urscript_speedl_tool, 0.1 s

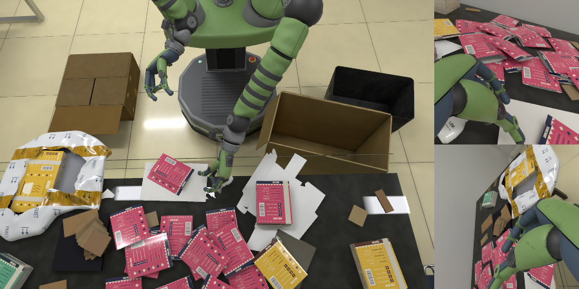R -212 732 509, 11 13 -98, -90 43 -4, 30, tips 16 5 146, 15 64 144, 6 34 81. L -98 984 312, -66 73 -19, -31 -4 95, 28, tips 16 -10 146, 15 -72 144, 7 -33 80. Camera 1035, -5 91 42, 100 5 0

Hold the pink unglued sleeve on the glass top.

speedl(in_tool([-0.131, -0.022, 0.015, -0.23, 0.35, 0.59]), a=5) # right
rq_move(215) # right
set_thumb([-0.009, 0.026, 0.007]) # right
set_index([0.000, 0.000, 0.000]) # right
set_middle([0.000, 0.000, 0.000]) # right
speedl(in_tool([0.047, 0.005, 0.051, -0.48, -0.05, 0.53]), a=5) # left
rq_move(194) # left
set_thumb([0.000, 0.000, 0.000]) # left
set_index([0.000, 0.000, 0.000]) # left
set_middle([0.000, 0.000, 0.000]) # left
